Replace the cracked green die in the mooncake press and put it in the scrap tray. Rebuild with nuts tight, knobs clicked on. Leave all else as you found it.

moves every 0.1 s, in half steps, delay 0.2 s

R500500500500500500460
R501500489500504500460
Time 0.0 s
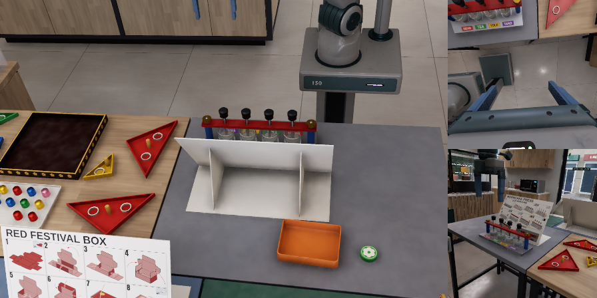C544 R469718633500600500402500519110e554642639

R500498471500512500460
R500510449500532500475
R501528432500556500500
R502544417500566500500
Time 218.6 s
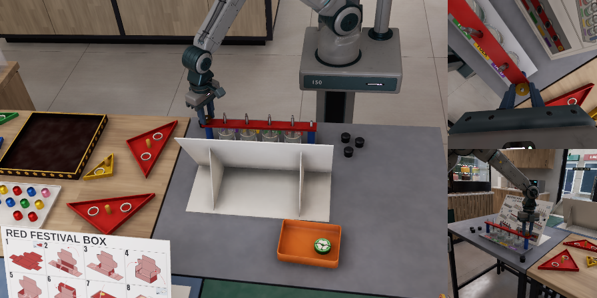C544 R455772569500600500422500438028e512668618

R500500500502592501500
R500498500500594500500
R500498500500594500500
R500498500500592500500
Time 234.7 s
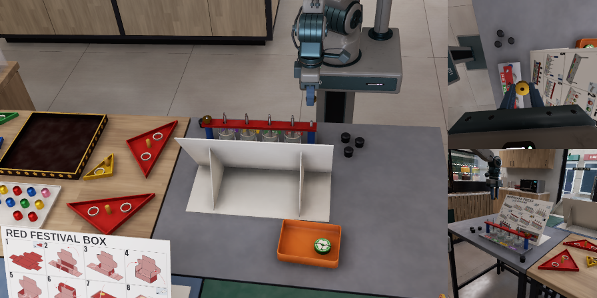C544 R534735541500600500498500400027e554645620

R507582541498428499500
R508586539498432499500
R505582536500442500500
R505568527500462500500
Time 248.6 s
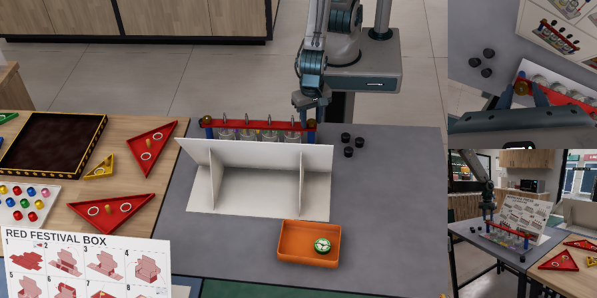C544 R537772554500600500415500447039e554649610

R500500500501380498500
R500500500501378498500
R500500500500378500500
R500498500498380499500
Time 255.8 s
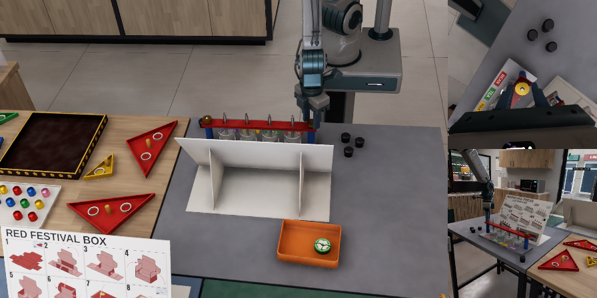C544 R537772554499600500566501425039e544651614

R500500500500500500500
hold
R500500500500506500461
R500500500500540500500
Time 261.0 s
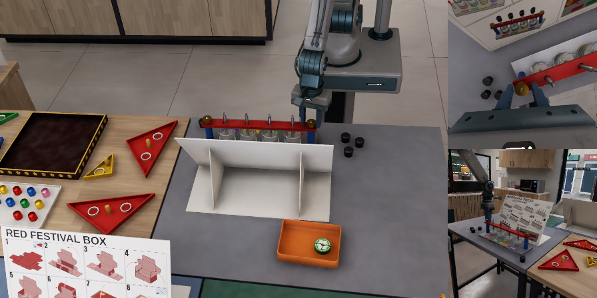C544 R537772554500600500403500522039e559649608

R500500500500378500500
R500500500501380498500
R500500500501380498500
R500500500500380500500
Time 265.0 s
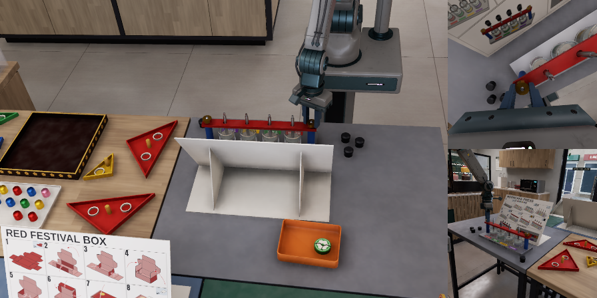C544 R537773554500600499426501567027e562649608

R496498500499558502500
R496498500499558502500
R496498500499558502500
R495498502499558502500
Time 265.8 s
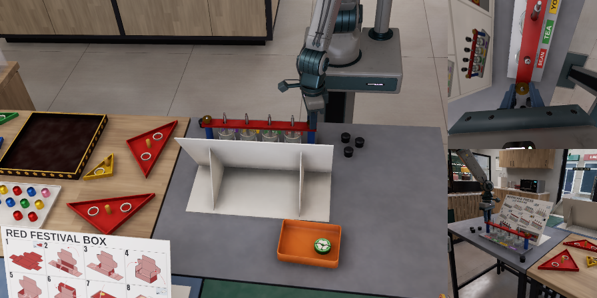C544 R538773554500600499503501600027e567649606

R495496502499558502500
R499500502500496500500
hold
hold
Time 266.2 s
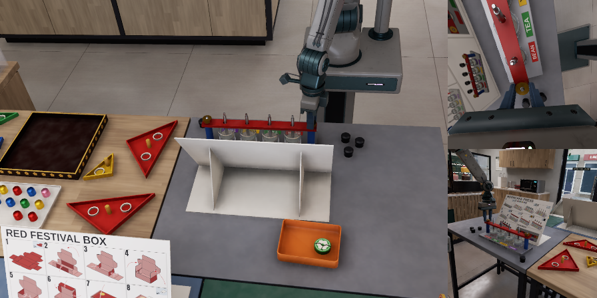C544 R538773554500600499529501596027e569650605

hold
hold
R499500502500508500500
R499500502500516500500
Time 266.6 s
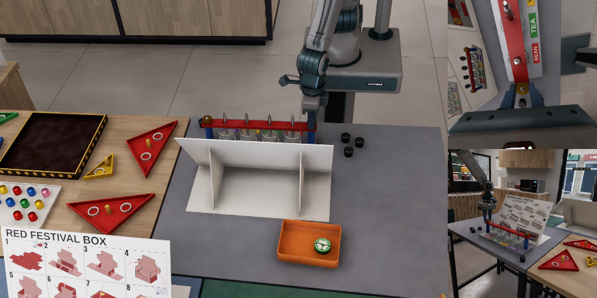C544 R538773554500600499524501597027e569650605

R499500502500514500500
hold
hold
R499500502500514500500
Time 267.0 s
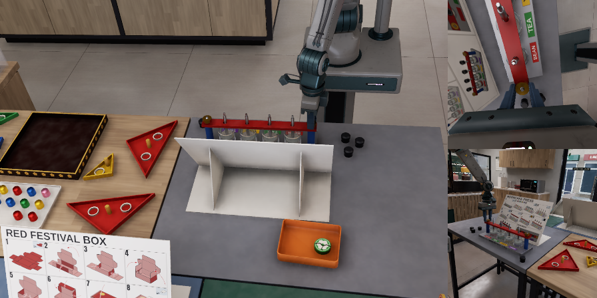C544 R538773554500600499530501595027e569650605

R499500502500526500500
R499500502500520500500
hold
R499500502500504500500
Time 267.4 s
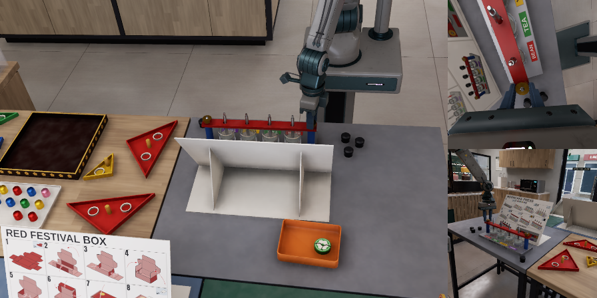C544 R538773554500600499540501591027e570650605

hold
R499500502500502500519
hold
hold
R501498498500502500500
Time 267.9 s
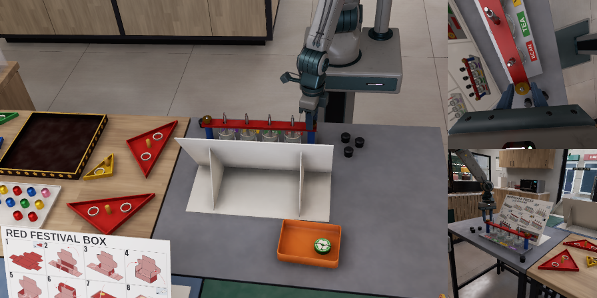C544 R537773554500600499541501591046e570650604

hold
R500500500
hold
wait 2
R502482501
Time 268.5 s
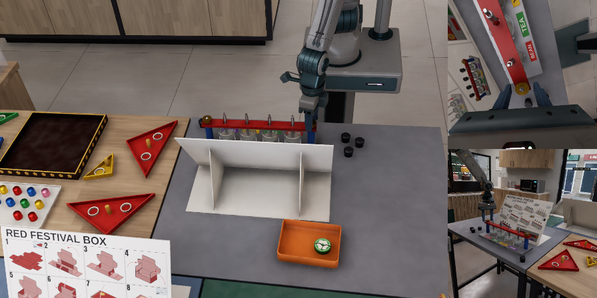C544 R537773554500600499542501591046e570650604

R511470501503498499500
R538478500503492499500
R566500501500486500500
R589516500500484500500
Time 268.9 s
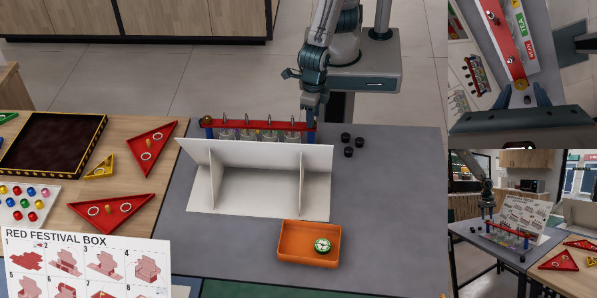C544 R541769554500600500540500592046e572648608

R597524502500486500500
R599528501500486500500
R598532500500484500500
R589546500501482498500
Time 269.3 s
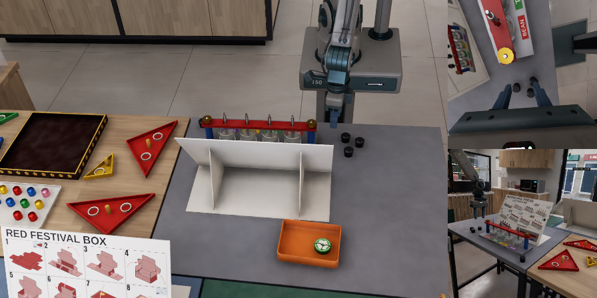C544 R561773554500600500529500596046e578648609

R571560500501484498500
R541560502500488500500
R515548501500492500500
R502528501
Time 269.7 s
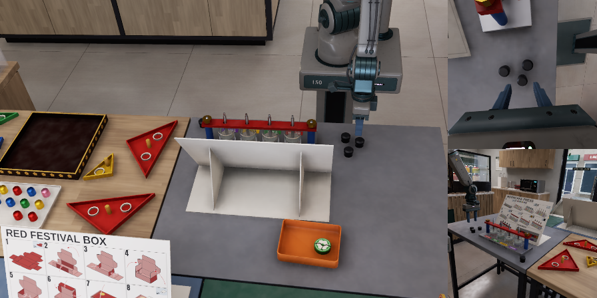C544 R576784554500600501518500598046e584652601

R498510499498498499500
hold
hold
hold
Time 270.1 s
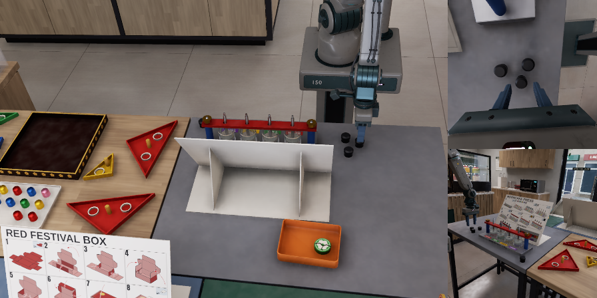C544 R576788554500600500516500599046e584654598

R501522498
R503542499
R501546498
R500536500
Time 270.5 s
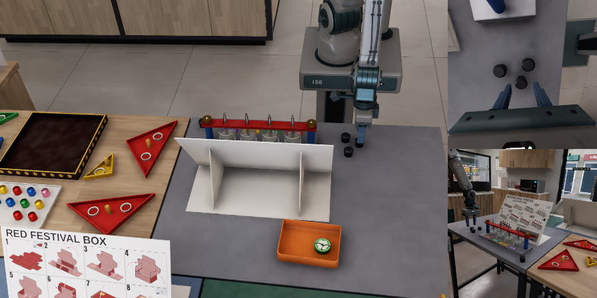C544 R576793554500600500516500599046e584657594

R500520500
hold
R500500500
hold
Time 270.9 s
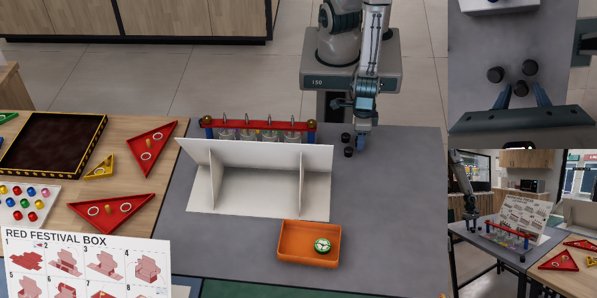C544 R577798554500600500516500599046e584660590

R500500500500500500460
R500500500500500500460
R500500500500500500469
hold
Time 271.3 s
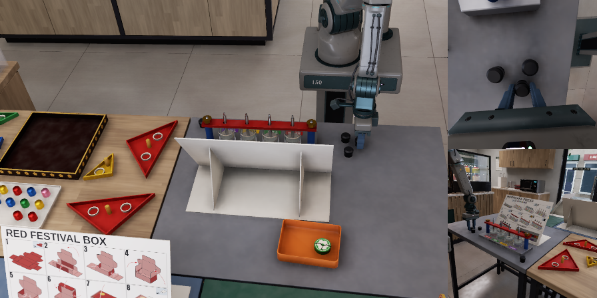C544 R577798554500600500516500599028e584660590

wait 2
R500474500
R498446499
R490422502
R478412500
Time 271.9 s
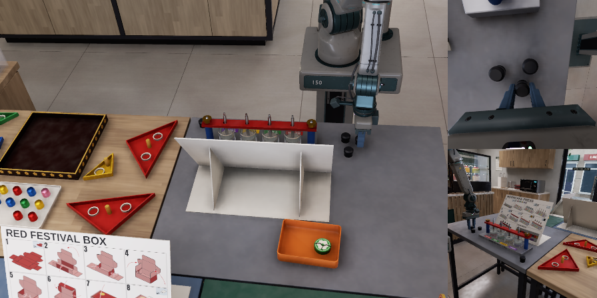C544 R576792554500600500516500599028e584656595

R453416502
R429430504
R414442503
R408448503
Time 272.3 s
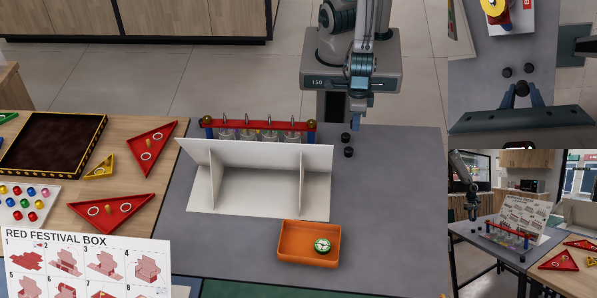C544 R567775555500600500516500599028e580648608

R408450503
R408450503500502500500
R408448503
R409450505
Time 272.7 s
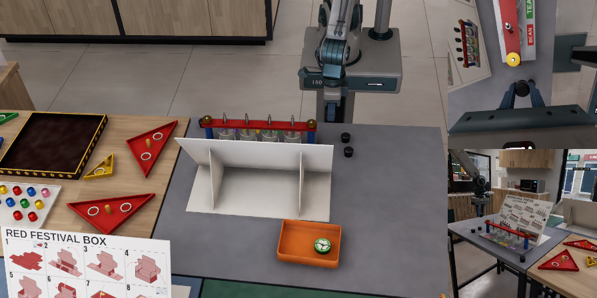C544 R547764555500600500517500599028e573646614

R412452504502500501500
R415456502
R433476501
R457496502
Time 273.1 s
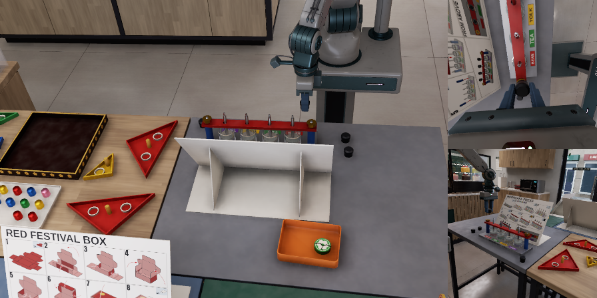C544 R528753556500600500517500599028e568645616

R479504501
hold
hold
hold
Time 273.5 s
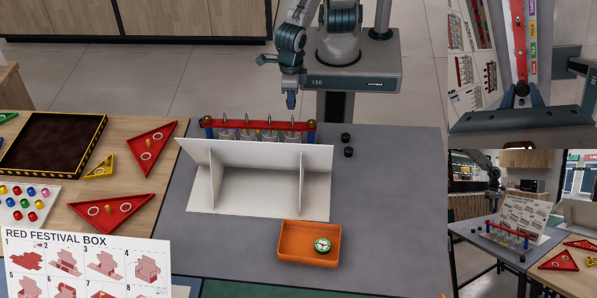C544 R522753556500600500517500599028e566646614

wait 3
R502520501
R504540502
R504544502
R504536502
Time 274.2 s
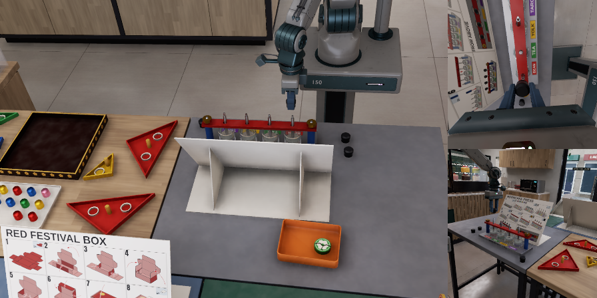C544 R523756556500600500517500599028e566647612

R502530501
R500524500
R500514500
hold
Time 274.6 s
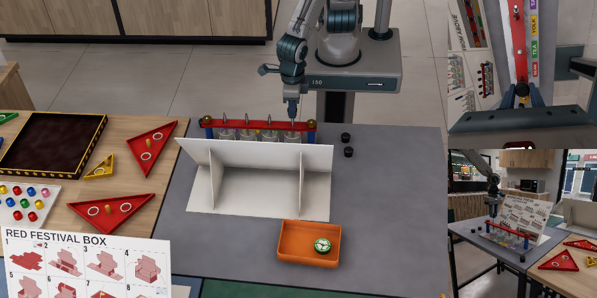C544 R523763557500600500517500599028e565648608

hold
R500506500
R500516500
R499520502
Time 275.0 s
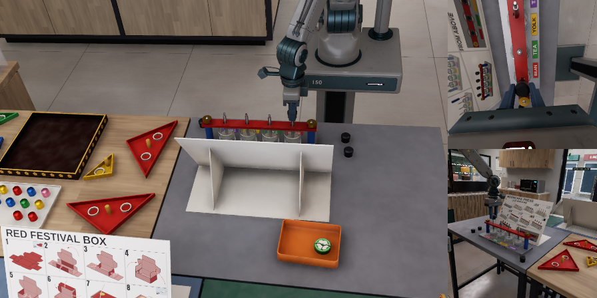C544 R523764556500600500517500599028e565649607

R501524503
hold
hold
hold
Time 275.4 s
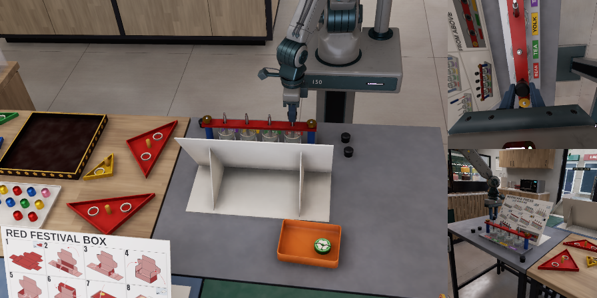C544 R523766557500600499517501599028e564649607

R499512502501500498500
R499502502
R500500500
R502500501
hold
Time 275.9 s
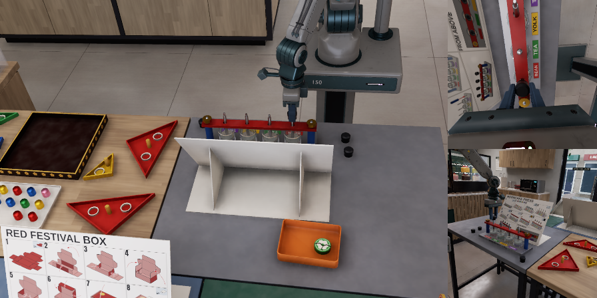C544 R523765557500600499517501599028e564649608

hold
R499500502500500500518
hold
R500500500
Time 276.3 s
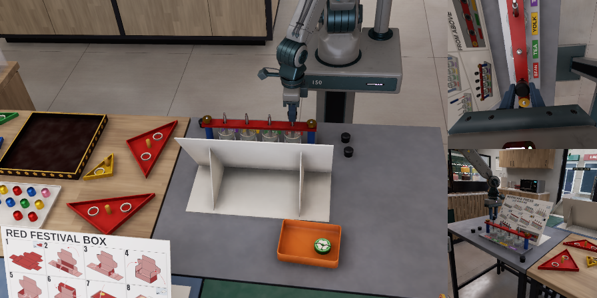C544 R523765557500600500517500599034e564649608

hold
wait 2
R500480500
R501460498
R513460495
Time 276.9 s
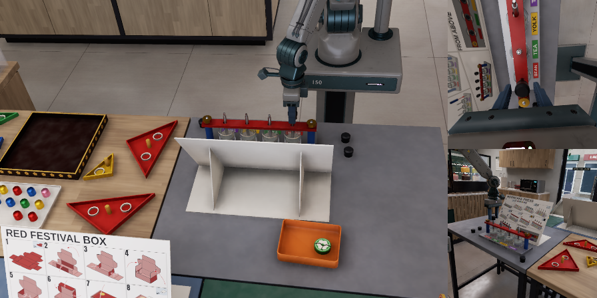C544 R523765557500600500517500599046e565648608

R528478491
R554502484
R575520478
R585530474
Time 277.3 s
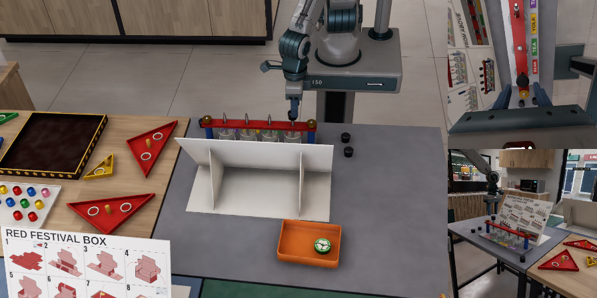C544 R527759555500600499517501599046e568646612

R587534475
R589534476
R590534474
R585540474
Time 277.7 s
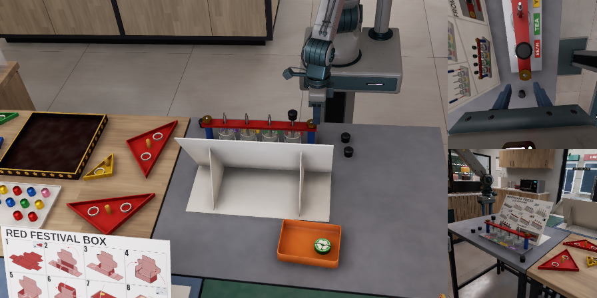C544 R546765550500600500517500599046e574648608

R577548477
R554566484
R531578490
R512570497
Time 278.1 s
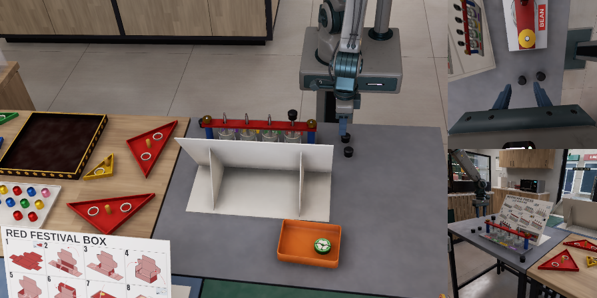C544 R563774545500600500517500599046e580652600

R504550502
R499526502
hold
hold
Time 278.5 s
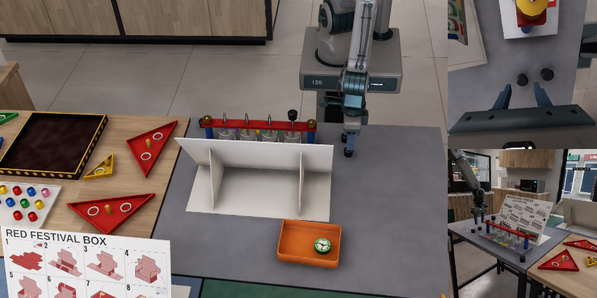C544 R566788544500600500517500599046e580658592

hold
hold
R500522500
R500544500
